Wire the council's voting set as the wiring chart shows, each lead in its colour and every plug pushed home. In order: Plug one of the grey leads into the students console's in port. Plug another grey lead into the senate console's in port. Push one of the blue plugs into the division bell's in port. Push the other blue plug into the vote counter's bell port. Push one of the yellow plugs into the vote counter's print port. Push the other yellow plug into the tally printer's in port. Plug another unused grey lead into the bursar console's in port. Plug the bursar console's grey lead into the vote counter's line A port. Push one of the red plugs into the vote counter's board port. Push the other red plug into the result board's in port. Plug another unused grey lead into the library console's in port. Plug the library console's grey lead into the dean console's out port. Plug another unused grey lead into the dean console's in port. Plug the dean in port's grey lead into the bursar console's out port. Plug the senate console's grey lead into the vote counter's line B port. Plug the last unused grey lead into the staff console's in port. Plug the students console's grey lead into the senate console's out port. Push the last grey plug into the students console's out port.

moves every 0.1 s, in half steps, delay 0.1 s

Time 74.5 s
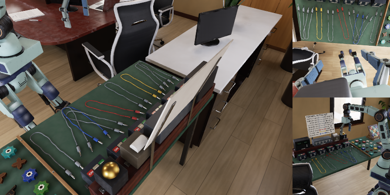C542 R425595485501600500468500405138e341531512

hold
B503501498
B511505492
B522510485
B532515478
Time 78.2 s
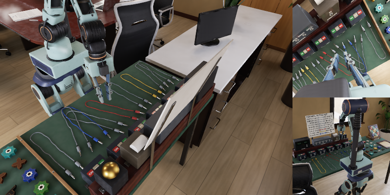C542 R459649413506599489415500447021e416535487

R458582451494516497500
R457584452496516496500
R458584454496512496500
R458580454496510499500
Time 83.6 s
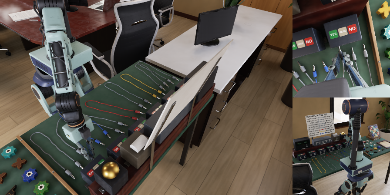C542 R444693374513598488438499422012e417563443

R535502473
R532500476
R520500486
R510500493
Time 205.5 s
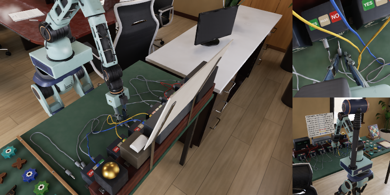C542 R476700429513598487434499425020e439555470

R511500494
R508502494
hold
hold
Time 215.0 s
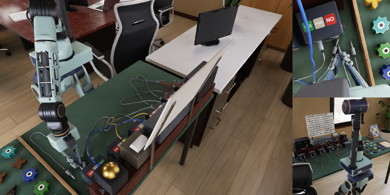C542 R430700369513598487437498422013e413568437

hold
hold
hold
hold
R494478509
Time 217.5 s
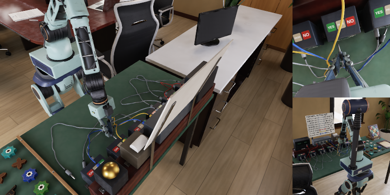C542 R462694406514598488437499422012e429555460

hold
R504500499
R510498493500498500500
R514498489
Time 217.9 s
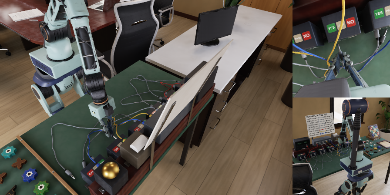C542 R463694405514598488437499422012e430555460

R518500484
R524500481e523514503
R531500477e525518503
R534500474497500500500e520518497
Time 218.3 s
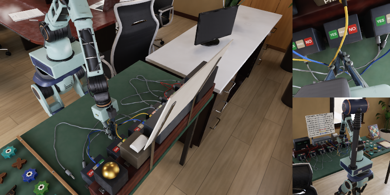C542 R467694401513599489438500422012e434558460

R536500474e515518496
R532500476
R520498486
R511498491
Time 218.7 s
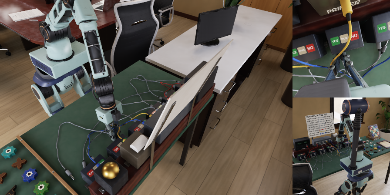C542 R470694399512599489438499422012e436561459

R506498497
R504498499
R504498499
hold
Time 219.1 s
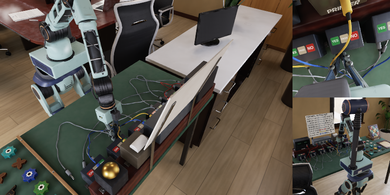C542 R470694399513599488438499422012e436560459

hold
R501498501
R497498503499500499510
hold
hold
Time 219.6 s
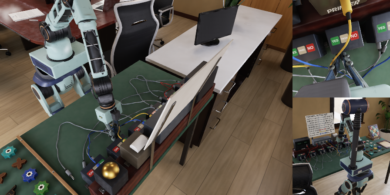C542 R470694399513598488438498422015e435560460

hold
R499498501
R497482503
R493462502
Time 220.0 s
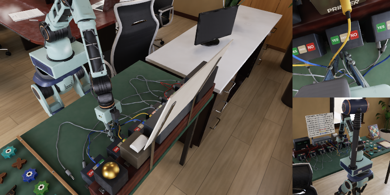C542 R470693400513598488438499422022e435559460

R479442496500508500500
R460432489500516500500
R442436480500524500500
R429448470500530500500
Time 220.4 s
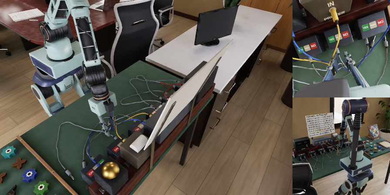C542 R463680398513598486431499427022e430552465

R426464461500534500500
R429478458501534501500
R430492451501536501500
R434504444500536500500
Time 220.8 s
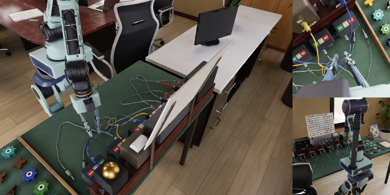C542 R445673388509598484413499450022e424548465

R445522433500534500500
R462536427500528500500
R485544432499520501500
R504544445499512501500
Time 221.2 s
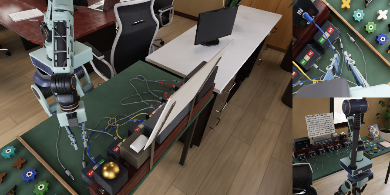C542 R437678375505598483405500469022e425554457

R514536463e521542473
R514524477e515528484
R510510490e507512493
Re501500499
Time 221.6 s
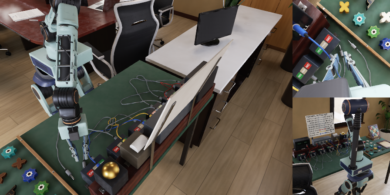C542 R439685368504598483404499472022e429564450

hold
hold
R496514504
R494530509499498499500
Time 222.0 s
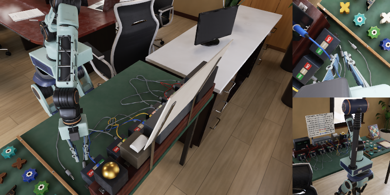C542 R439685367504598482404499472023e429564449

R493544510
R494548506499498499500
R497548503501498499500
R499542501
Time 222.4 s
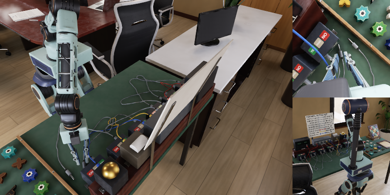C542 R438695369505598482405500470022e428566446

R501528501
R500512500
hold
hold
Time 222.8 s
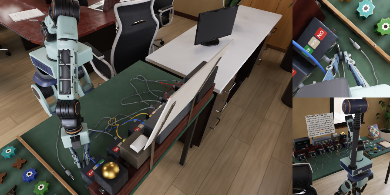C542 R438700369506598482405500470022e428570444

R500502500500500500490
R500502500500500500490
R500502500500500500479
hold
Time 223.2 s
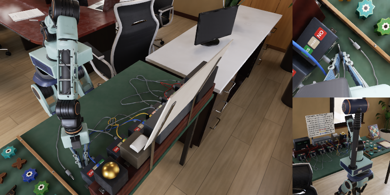C542 R438700369506598482405500470013e428570444

hold
hold
hold
hold
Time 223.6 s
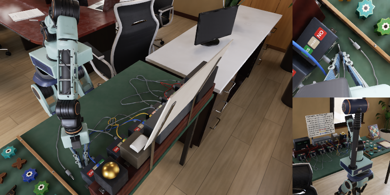C542 R438700369506598482405500470012e428570444

R490474510500498500500
R479446521500494500500
R478420540500488500500
R485414555500484500500
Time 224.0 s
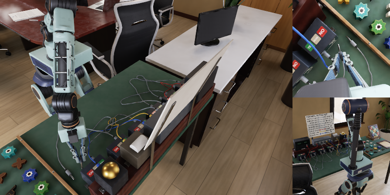C542 R435692373506598482406500467012e426564446

R502418569501480501500
R518428579501478501500
R536440586501474501500
R549452590501472501500e495458574
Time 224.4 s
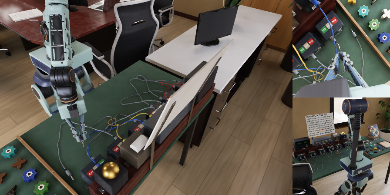C542 R437675388509598482412500453012e420548461

R559468588503472503500
R568482588501474501500
R570498583503474500500
R575512581503474500500
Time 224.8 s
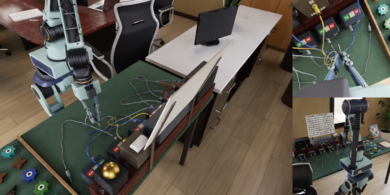C542 R450669408512598484424499436012e419540476

R576532574500478500500
R572548564500480500500
R563570547501484499500
R551584528501490499500
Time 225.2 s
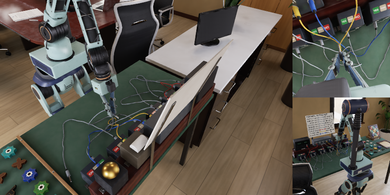C542 R466678423514598487436499424012e425541480

R533580509
R517566497
R514536489
R517514483
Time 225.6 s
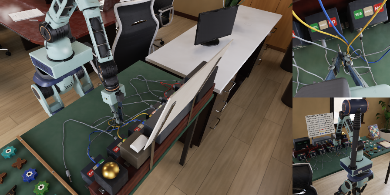C542 R473694425514598488438499422012e435551473

R514500486
R508500491
hold
R501500499
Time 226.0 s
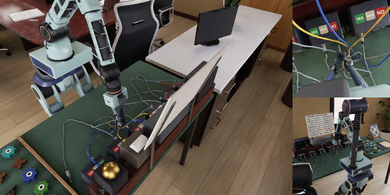C542 R476694422514598488438499422012e437553471

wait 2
R507498496
R513496490
R517498488
R520500486
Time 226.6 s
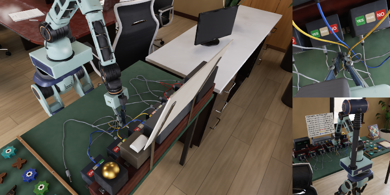C542 R477694421514598488438499422012e438554471

R524500481
R531498477
R535498473
R536500471
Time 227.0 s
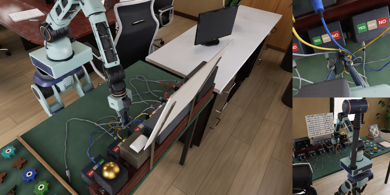C542 R481694418514598489438500422012e440557470

R535500473
R521498484
R513498490
R507498496
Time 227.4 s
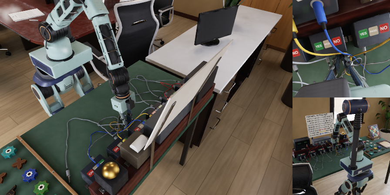C542 R484694416512599490438500422012e442559469

R506498497
R506498497
hold
hold
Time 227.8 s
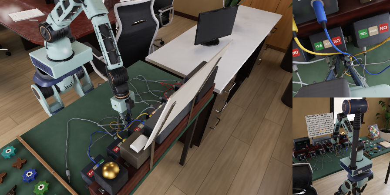C542 R484694416513599489438499422012e442558469

R503498500
R499498501497500497510
R499498501499500499509
R499498501
hold
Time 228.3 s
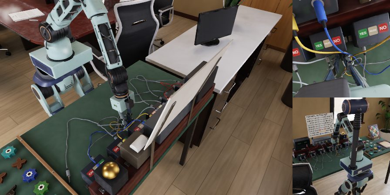C542 R484694416514598488438499422022e441558469

R499496501
R497480503
R494462506
R482442513500502500500e476460533
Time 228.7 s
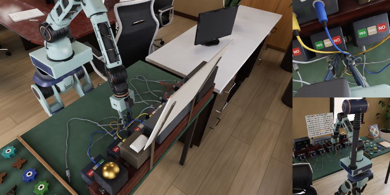C542 R483692416514598488438499422022e440556470

R468428516500506500500e464448543
R448428502500510500500e454450536
R432436481500516500500
R427454460501518501500
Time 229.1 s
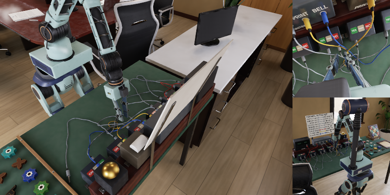C542 R476677418514598487434499425022e432546478

R426470442501520501500
R426484430501522501500
R428492425500522500500
R431502425500522500500
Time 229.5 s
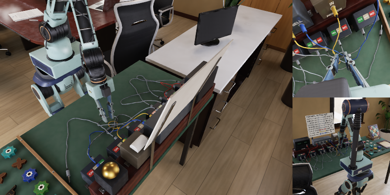C542 R458669405512598485422500437022e424543474

R434510422499522501500
R438516420499522501500
R438518417500522500500
R441522417500520500500
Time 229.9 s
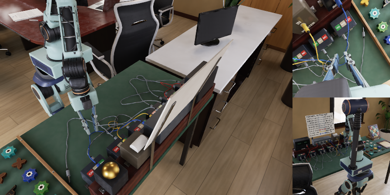C542 R445671390509598484414500449022e423546466

R444528420500518500500
R448532421497514500500e499546443
R451534421497512500500
R461534431
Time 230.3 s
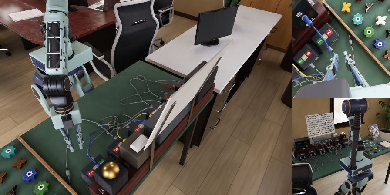C542 R432677371507598483408500461022e422556453

R468532444
R478526459
R488518475
R494510489
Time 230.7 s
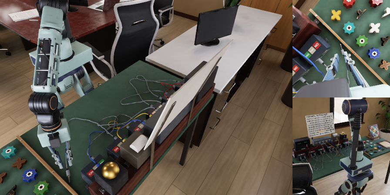C542 R425684359506598483407500464022e420565442

R499502496
hold
hold
R496532510500496500500
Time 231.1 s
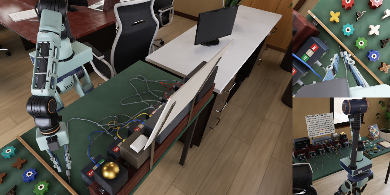C542 R424685357506598482407500464022e419566441

R493562518500494500500
R495568514
R500554506500498500500
R501532501
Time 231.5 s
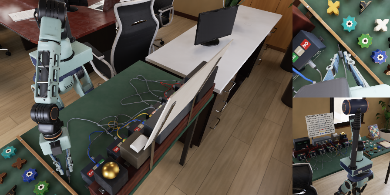C542 R423697359507598483408500461022e418570438

R500514500
R500504500
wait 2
R500500500500500500490
R500500500500500500490
R500500500500500500490
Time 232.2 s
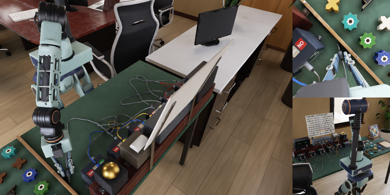C542 R423700359507598483408500461022e418573436

hold
R500500500500500500480
hold
hold
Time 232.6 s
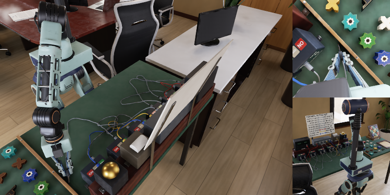C542 R423700359507598483408500461013e418573436

hold
hold
hold
R499484501500490500500
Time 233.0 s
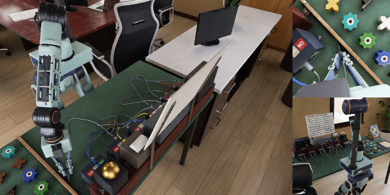C542 R423700359507598483408500461012e418573436

R497466506500480500500
R497462511500474500500
R499468516500470500500
R499478521501468501500
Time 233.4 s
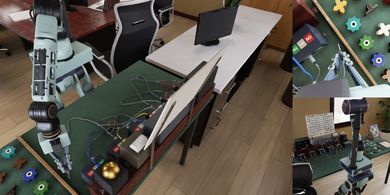C542 R423694361509598483415499447012e415568438

R502486527501468501500
R507496532501468499500
R512504531501470499500
R520510525500478500500
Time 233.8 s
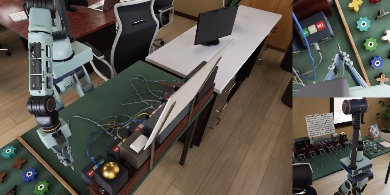C542 R424691367513598487430499428012e411563440

R528514514500486500500
R530510498
R525504488
R515500490500500500500
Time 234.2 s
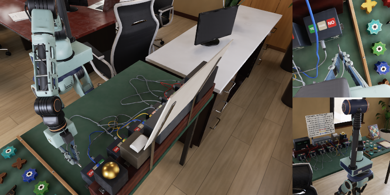C542 R429694369514598488437499422012e411564440

R507498493
R504500496
R501500499
hold
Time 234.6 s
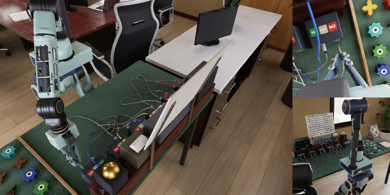C542 R431694368514598488437499422012e413565439

hold
R506500494
R513500490500498500500
R517500488
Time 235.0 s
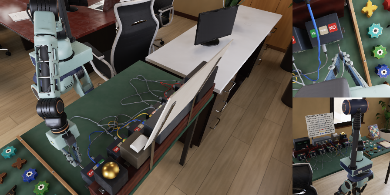C542 R432693367514598488437499422012e413565439

R518500487
R524498481e521516495
R531498477
R534500474
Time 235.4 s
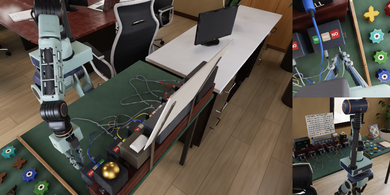C542 R436693364513598489438499422012e416568438

R535500473
R534498474
hold
R511498491
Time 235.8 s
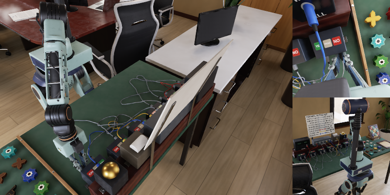C542 R440693361512599490438499422012e419573437

R504498499
R504498499
R504498499
hold
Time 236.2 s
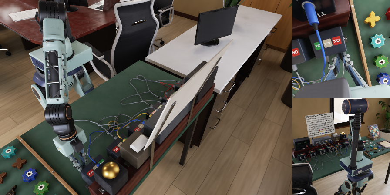C542 R440694361513599488438499422012e419571437

hold
R501498501
R499498501499500499510
R499498501499500499509
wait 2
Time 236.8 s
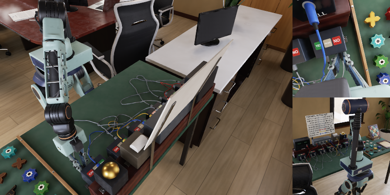C542 R440693361513598488438499422019e418571437

R499496501
R497480503
R493460504500500500538
R485438510
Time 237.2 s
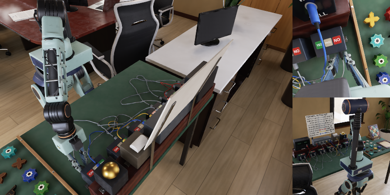C542 R439691361514598487438499422022e418569438

R476422519
R471414533
R468414547
R467424563
